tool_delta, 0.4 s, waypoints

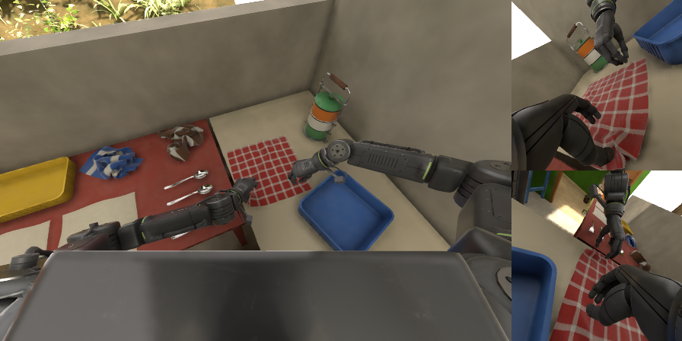R 162 590 293, 0 100 0, -100 0 -4, 7, tips 13 30 103, 19 50 105, 5 51 105, -8 34 55, -18 33 49. L -22 609 254, 10 98 19, -46 22 -86, 47, tips 13 -10 104, 20 -70 105, 5 -69 105, -9 -33 55, -18 -33 50. Base. Head 0 60. Camera 1452, 0 87 50, 100 0 0

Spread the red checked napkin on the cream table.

R517520512500500479506t499496502i501503501m500502501r500500501l500500500 L493499502510500495501t500500500i500500500m500500500r500500500l500500500 B500500500 E501500
